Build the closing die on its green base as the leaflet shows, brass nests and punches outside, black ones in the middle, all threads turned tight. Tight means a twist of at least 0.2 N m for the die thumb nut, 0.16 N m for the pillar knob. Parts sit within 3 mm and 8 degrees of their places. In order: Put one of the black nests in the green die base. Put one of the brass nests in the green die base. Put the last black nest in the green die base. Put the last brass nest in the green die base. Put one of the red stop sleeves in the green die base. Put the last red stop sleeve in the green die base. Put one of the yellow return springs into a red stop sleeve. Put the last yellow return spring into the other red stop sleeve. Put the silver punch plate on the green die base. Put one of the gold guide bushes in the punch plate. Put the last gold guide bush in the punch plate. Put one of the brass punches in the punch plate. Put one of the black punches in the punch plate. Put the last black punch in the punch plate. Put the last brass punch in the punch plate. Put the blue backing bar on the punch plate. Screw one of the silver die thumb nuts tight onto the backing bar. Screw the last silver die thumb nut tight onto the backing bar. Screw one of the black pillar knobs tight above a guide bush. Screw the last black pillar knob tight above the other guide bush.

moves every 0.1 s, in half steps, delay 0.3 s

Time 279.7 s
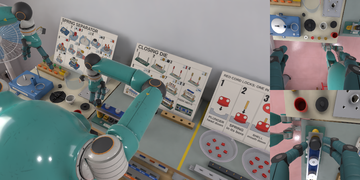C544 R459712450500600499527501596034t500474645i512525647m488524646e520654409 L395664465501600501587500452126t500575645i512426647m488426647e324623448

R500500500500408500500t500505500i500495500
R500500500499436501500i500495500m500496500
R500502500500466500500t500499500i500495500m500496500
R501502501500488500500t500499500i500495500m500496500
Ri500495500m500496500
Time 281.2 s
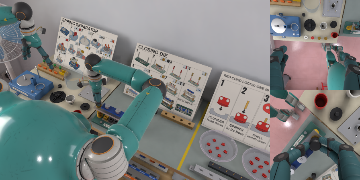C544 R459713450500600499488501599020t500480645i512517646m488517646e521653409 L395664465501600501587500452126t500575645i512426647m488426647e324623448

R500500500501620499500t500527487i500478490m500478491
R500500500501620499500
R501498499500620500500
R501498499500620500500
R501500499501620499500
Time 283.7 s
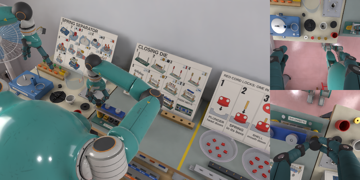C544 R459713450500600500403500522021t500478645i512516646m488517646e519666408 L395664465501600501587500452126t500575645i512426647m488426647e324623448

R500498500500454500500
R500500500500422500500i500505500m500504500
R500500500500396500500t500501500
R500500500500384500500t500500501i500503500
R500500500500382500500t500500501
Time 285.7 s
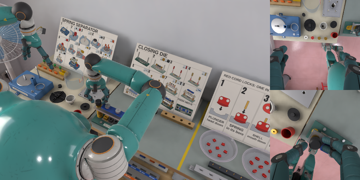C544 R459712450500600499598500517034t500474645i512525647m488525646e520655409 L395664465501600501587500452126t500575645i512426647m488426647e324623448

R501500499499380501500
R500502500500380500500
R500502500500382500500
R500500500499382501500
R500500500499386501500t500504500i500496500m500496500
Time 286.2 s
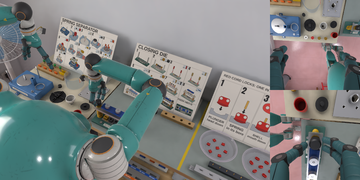C544 R459712450500600499528501596034t500474645i512525647m488525646e520653409 L395664465501600501587500452126t500575645i512426647m488426647e324623448

R500502500500408500500t500505500i500495500m500495500
R500502500500436500500t500505500i500495500
R500500500500466500500t500505500i500495500m500495500
Rt500499500i500495500m500495500
R499500501500498500500t500499500i500495500m500498500
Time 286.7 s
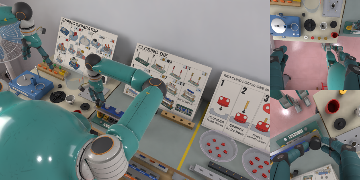C544 R459713450500600500437500577027t500477645i512521647m488521646e521652409 L395664465501600501587500452126t500575645i512426647m488426647e324623448

Rt500507498i500496499m500496499
Rt500520493i500489496m500489496
R503500500500506500500t500529487i500483492m500482492
R501500501500532500500t500524490i500485494m500484494
R500500503500564500500t500525488i500483492m500482492
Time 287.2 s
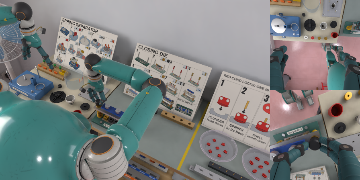C544 R459713450500600499429500571023t500478646i512517647m488518647e520652409 L395664465501600501587500452126t500575645i512426647m488426647e324623448

R500500503501594499500t500527486i500481491m500480491e500510500
R501500501501612499500t500528485i500480491m500479491
R501500501500620500500
R501500501500618500500t500528486
R501500501501604499500
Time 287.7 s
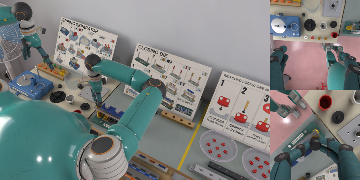C544 R459713450500600500475500597019t500480645i512516646m488518646e520653409 L395664465501600501587500452126t500575645i512426647m488426647e324623448

R501498501501588499500
R503498500500566500500
R503500500500550500500
R503500500500540500500
R503498500500540500500
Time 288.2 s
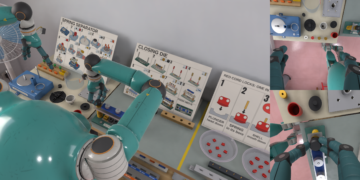C544 R459713450500600500563500577019t500481645i512516646m488518646e520655409 L395664465501600501588500452126t500575645i512426647m488426647e324623448

R503498500500540500500
R503500500500540500500
R501500499500540500500
R501498499499540499500
R501498499499540499500
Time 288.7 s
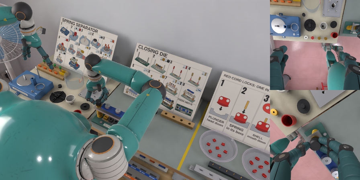C544 R459713451500600500588501548019t500481645i512516646m488518646e520655409 L395664465501600501588500452126t500575645i512426647m488426647e324623448

R501500499500540500500
R503500497500538500500
R503498497500538500500
R501498499500530500500
R500500500500488500500
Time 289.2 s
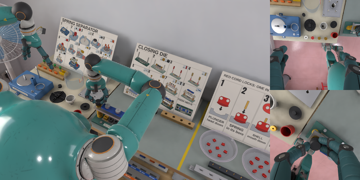C544 R459713451500600499599500512019t500481645i512516646m488518646e520656409 L395664466501600501587500452126t500575645i512426647m488426647e324623448

R500500500500478500500
hold
hold
hold
R501500499500516500500
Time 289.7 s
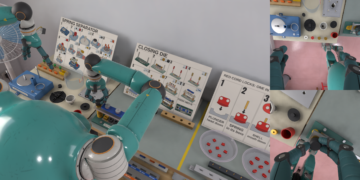C544 R459713451500600499600500507019t500481645i512516646m488518646e520656409 L395664465501600501587500452126t500575645i512426647m488426647e324623448

R501500499500530500500
R501500499500522500500
hold
hold
R500500500500502500500t500521490i500485494m500483493
Rt500507497i500495498m500494498
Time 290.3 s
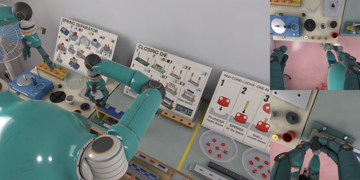C544 R459713451500600500600500493019t500481645i512516646m488518646e520656409 L395664466501600501587500452126t500575645i512426647m488426647e324623448

Rt500499500i500501500m500501500
Rt500498500i500502500m500502500
Rt500497500i500503500m500503500
Rt500497500i500504500m500504500
Rt500497500m500503500
Rt500499500i500503500
Rt500499500i500503500m500501500
Rm500501500
hold
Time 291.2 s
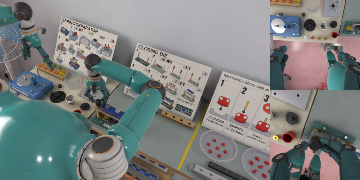C544 R459713451500600500600500492030t500475645i512521646m488523646e520656409 L395664465501600501587500452126t500575645i512426647m488426647e324623448

Ri500501500m500501500
hold
R501496499t500498500i500502500m500502500
R504480498500502500500m500501500
R513464501500506500500m500501500
R540460507500514500500
R571464512500524500500
R598476515500538500500
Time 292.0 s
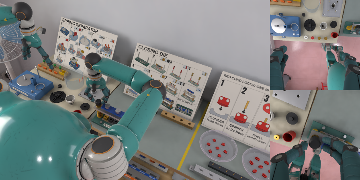C544 R459710451500600500600500491035t500473645i512526646m488526647e521655409 L395664465501600501587500452126t500575645i512426647m488426647e324623448

R617484516499550501500
R621490517500558500500
R619496519500562500500
R617504516500566500500
R611508516500566500500
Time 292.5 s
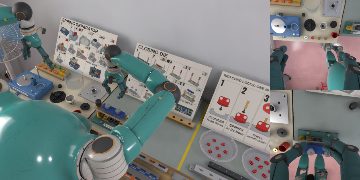C544 R483703454499600499591500459036t500473645i512526646m488526647e532650401 L395664465501600501587500452126t500575645i512426647m488426647e324623448

R604516515501562499500
R594528514501556499500
R581538513501550499500
R571548512499546499500
R560560509499542499500
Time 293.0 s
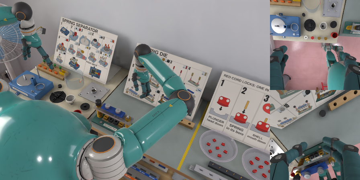C544 R513706459499600500552500415036t500473645i512526646m488526647e543651391 L395664465501600501588500452126t500575645i512426647m488426647e324623448

R548570507501538499500
R533578506501534499500
R523580505501528499500
R513570501501520499500
R506550500500514500500
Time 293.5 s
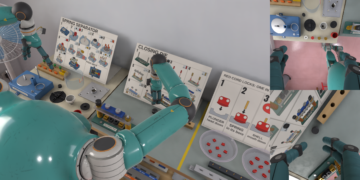C544 R530721461500600500514500401036t500473645i512526646m488526647e545657389 L395664465501600501587500452126t500575645i512426647m488426647e324623448

R500528500
hold
R500500500501500499500
hold
hold
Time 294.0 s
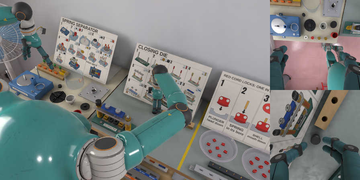C544 R532735462499600499500499400036t500473645i512526646m488526647e543665389 L395664465501600501587500452126t500575645i512426647m488426647e324623448

R500514500
R500528500
R500534500
R500530500
R500518500
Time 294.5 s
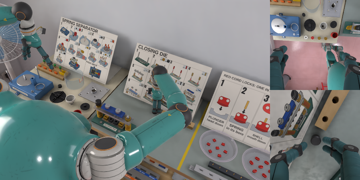C544 R532737462500600500500500400036t500473645i512526646m488526647e543666389 L395664465501600501588500452126t500575645i512426647m488426647e324623448

hold
hold
R500500500t500504500i500497500m500496500
Ri500496500m500495500
Rt500504500i500496500m500495500
Rt500504500i500496500m500495500
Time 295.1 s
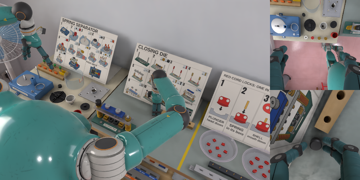C544 R532742462500600500500500400036t500473645i512526646m488526647e542669389 L395664465501600501587500452126t500575645i512426647m488426647e324623448

Rt500504500i500496500m500495500
Rt500504500i500496500m500495500
Rt500499500i500496500m500500499
Rt500501500i500500501m500498499
Rt500505498i500498499m500495498
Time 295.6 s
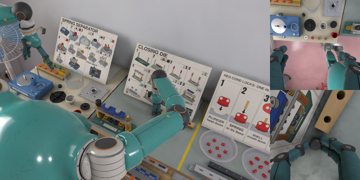C544 R532742462500600500500500400024t500478645i512520646m488520647e542669389 L395664465501600501587500452126t500575645i512426647m488426647e324623448

Rt500510497i500496498m500493498
Rt500510497i500494498m500492498
Ri500494498
Rt500509497
Rm500492498
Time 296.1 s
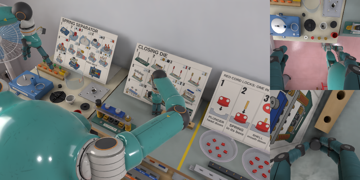C544 R532742462500600500500500400022t500480645i512519646m488519646e542669389 L395664465501600501587500452126t500575645i512426647m488426647e324623448

Ri500493498
R500496500500498500500t500510497
R500476500500488500500
R500452500500474500500
R497436497500448500500
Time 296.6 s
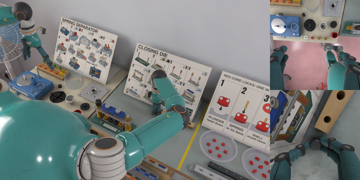C544 R532742462500600500500500400021t500480645i512519646m488518647e542669389 L395664465501600501587500452126t500575645i512426647m488426647e324623448

R493430496500426500500
R493434493500416500500
R490442490499414501500
R488448489499412501500
R485452486500414500500
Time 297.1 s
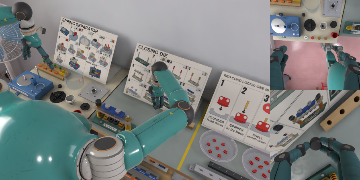C544 R531727461500600501543500410021t500480645i512519646m488518647e544662388 L395664465501600501587500452126t500575645i512426647m488426647e324623448

R484456485500414500500
R481460482500414500500
R477466481500414500500
R475470480500414500500
R475474477499414499500
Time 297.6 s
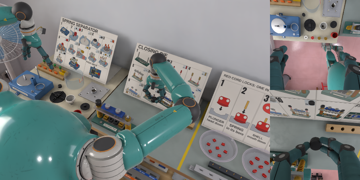C544 R528715458500600500592500461021t500480645i512519646m488518647e547654386 L395664465501600501587500452126t500575645i512426647m488426647e324623448

R472480474500414500500
R468484473499412501500
R467488471499412501500
R467492471500414500500
R466498468500414500500
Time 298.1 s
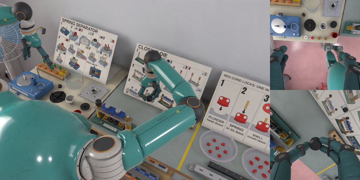C544 R521707451500600501588500547021t500480645i512519646m488518647e550650383 L395664465501600501587500452126t500575645i512426647m488426647e324623448

R465500467499414501500
R462500467499416501500
R461502466500416500500
R458502463500414500500
R453504459500412500500
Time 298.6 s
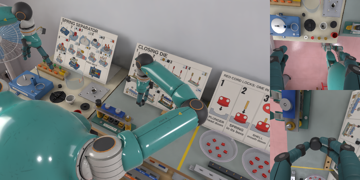C544 R511706443499600500526500597021t500480645i512519646m488518647e552650380 L395664465501600501587500452126t500575645i512426647m488426647e324623448

R451506456499418501500
R456512462497438500500
R469516471499460499500
R484514485500480500500
R494506495499494501500
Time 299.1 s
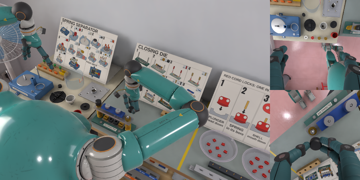C544 R499707432499600500451499587021t500480645i512519646m488518647e552651379 L395664465501600501587500452126t500575645i512426647m488426647e324623448

hold
hold
R501504501
R501510501501500499500
R503512500
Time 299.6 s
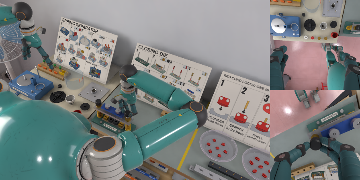C544 R496709429499600499440500580021t500480645i512519646m488518647e552652380 L395664465501600501587500452126t500575645i512426647m488426647e324623448

R501512499
R500510500
R500508500
hold
hold
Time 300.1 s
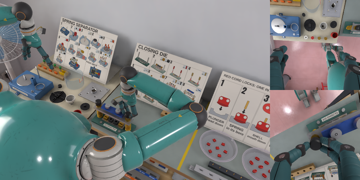C544 R496712429500600500440500580021t500480645i512519646m488518647e552653379 L395664465501600501587500452126t500575645i512426647m488426647e324623448

hold
R500502500500522500500t500517493i500487495m500486495
R500502500500548500500t500526487i500480492m500479491
R500502500500580500500t500527486i500479491m500478491
R499500501501604499500t500527486i500478491m500477491
R499500501501616499500e500498500
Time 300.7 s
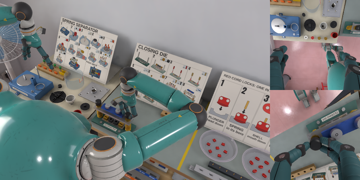C544 R496712429500600500445500583021t500480645i512519646m488518647e552654379 L395664465501600501587500452126t500575645i512426647m488426647e324623448

R499500501501618501500i500479491m500478491
R499500501501620501500
R499500501500620500500
R499500501500620500500
R499500501500618500500
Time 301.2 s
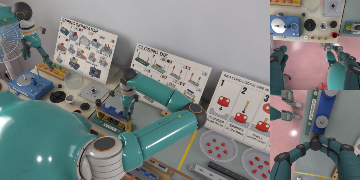C544 R496712429500600500534500594019t500481645i512518646m488517646e552654379 L395664465501600501587500452126t500575645i512426647m488426647e324623448

R499500501500620500500
R500500503500620500500
R501500501501618501500
R501500501501620501500
R501500501500620500500e499500501
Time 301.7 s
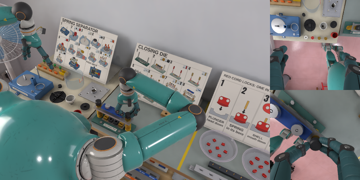C544 R496712429500600500599500512019t500481645i512518646m488517646e551656380 L395664465501600501587500452126t500575645i512426647m488426647e324623448

R501500501500618500500
R501500501500620500500
R501500501500620500500
R500500500500620500500
R500500500500618500500
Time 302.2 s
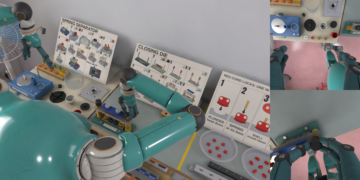C544 R496712430500600500555500416019t500481645i512518646m488517646e551657380 L395664465501600501587500452126t500575645i512426647m488426647e324623448

R500500500500618500500
R500500500500620500500
R500500500500620500500
R500500500500618500500
R500500500500618500500
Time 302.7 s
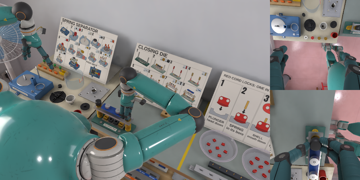C544 R496713430500600500450500413019t500481645i512518646m488517646e551660380 L395664465501600501587500452126t500575645i512426647m488426647e324623448

R500500500500616500500
R500500500500592500500e500500500
R500500500500564500500t500521491i500484494m500483494
R500500500500534500500t500507497i500494498m500494498
R500500500500512500500t500499500i500501500m500501500
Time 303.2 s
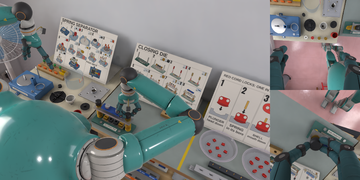C544 R496713429500600500400500505019t500481645i512518646m488517646e551662379 L395664465501600501587500452126t500575645i512426647m488426647e324623448

R500498500t500498500i500502500m500502500
R500498500500496500500t500498500i500503500m500503500
R499498501500478500500t500497500i500504500m500504500
R497498500500454500500
R497500500500422500500i500502500
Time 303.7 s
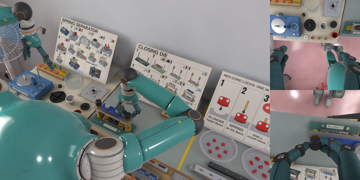C544 R496712429499600500406499535023t500479645i512519646m488519647e551662379 L395664465501600501587500452126t500575645i512426647m488426647e324623448

R499500499500394500500m500502500
R500500500500382500500m500502500
R500500500500380500500i500501500
R500500500500380500500
R500500500501382499500t500499500
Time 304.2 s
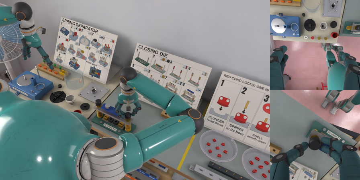C544 R496712429499600500402499480030t500476645i512523646m488523647e551661379 L395664465501600501587500452126t500575645i512426647m488426647e324623448

R500500500501382499500
R500500500500382500500i500501501
R500500500500380500500
R500500500500382500500t500499500
R500500500500380500500
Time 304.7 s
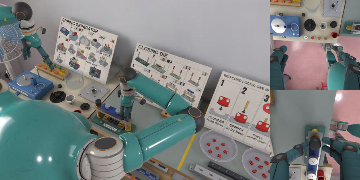C544 R496712429500600501473500404032t500475645i512524646m488525647e551659380 L395664465501600501587500452126t500575645i512426647m488426647e324623448

R500500500500380500500e501486501
R500500500500382500500
R500500500500380500500
R500500500500380500500
R500500500500382500500
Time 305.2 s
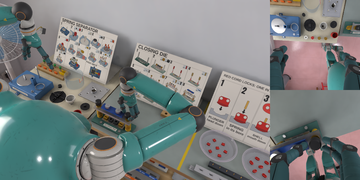C544 R496712429500600500575500434034t500474645i512525647m488525647e551657380 L395664465501600501587500452126t500575645i512426647m488426647e324623448

R500500500500382500500
R500500500500382500500
R500500500500380500500
R500500500500382500500
R500500500500380500500
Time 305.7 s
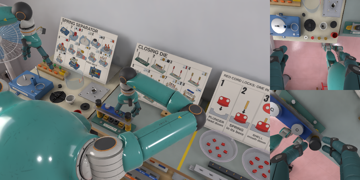C544 R496712429500600500593500537034t500474645i512525647m488525647e551656380 L395664465501600501587500452126t500575645i512426647m488426647e324623448

R500500500500380500500
R501500499500380500500
R501500499500386500500t500503501i500495500m500496500e500490500
R500502500500408500500t500504501i500494500m500495500
R500502503500436500500t500504500i500494499m500495500
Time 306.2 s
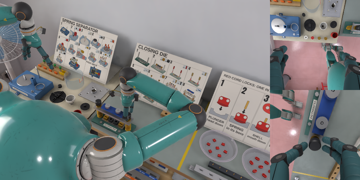C544 R496712429500600500508500600034t500474645i512525647m488525647e552655380 L395664465501600501587500452126t500575645i512426647m488426647e324623448

R500502500500466500500t500506500i500494500m500495500
R500500500t500501500i500494500m500495500
Ri500495500m500495500
Rt500507497i500496498m500495498
R500500500500504500500t500520492i500488495m500488495
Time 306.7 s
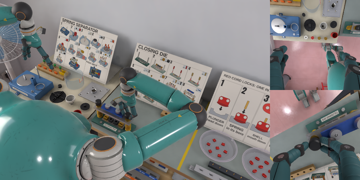C544 R496713429500600500440500580024t500477646i512519647m488519647e552654380 L395664465501600501587500452126t500575645i512426647m488426647e324623448

R500500500500522500500t500529486i500481491m500481491
R501500501500546500500t500530485i500479490m500479490
R501498501500578500500
R501498501500604500500i500479491m500479491
R500498500500618500500
